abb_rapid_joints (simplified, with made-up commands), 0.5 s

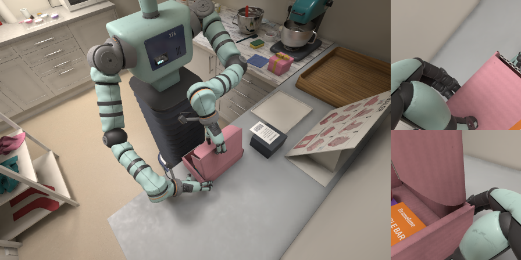R joints 21 29 -10 72 106 -78 5, 473 -197 940, -28 63 -73, 90 44 3, 81, tips 13 -11 103, 18 89 104, 3 89 105. L joints 71 3 -53 77 74 -120 110, 468 -116 1106, -15 1 -99, -99 3 15, 31, tips 13 -18 104, 18 -62 105, 3 -63 105. Torso joints 402. Base. Camera 721 -365 1676, -50 35 -79, 65 76 -7
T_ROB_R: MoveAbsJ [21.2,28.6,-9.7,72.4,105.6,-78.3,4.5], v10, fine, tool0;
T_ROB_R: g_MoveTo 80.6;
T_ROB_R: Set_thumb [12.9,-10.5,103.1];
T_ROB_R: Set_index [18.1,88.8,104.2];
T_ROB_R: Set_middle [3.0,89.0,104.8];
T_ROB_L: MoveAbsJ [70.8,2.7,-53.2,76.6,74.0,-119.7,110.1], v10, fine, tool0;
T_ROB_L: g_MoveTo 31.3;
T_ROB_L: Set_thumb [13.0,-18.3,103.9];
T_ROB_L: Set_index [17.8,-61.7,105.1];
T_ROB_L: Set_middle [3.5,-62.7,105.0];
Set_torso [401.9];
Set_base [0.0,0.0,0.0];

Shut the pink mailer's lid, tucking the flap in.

T_ROB_R: MoveAbsJ [21.2,28.6,-9.7,72.2,105.6,-78.3,4.4], v10, fine, tool0;
T_ROB_R: Set_thumb [13.0,-9.9,103.1];
T_ROB_R: Set_index [18.5,87.9,104.1];
T_ROB_R: Set_middle [3.0,89.2,104.8];
T_ROB_L: MoveAbsJ [63.3,4.9,-66.4,95.9,54.5,-124.7,126.4], v200, fine, tool0;
T_ROB_L: g_MoveTo 21.4;
T_ROB_L: Set_thumb [13.0,-23.8,103.6];
T_ROB_L: Set_index [18.0,-56.3,104.3];
T_ROB_L: Set_middle [3.5,-58.7,104.5];
Set_base [-0.1,0.0,0.0];
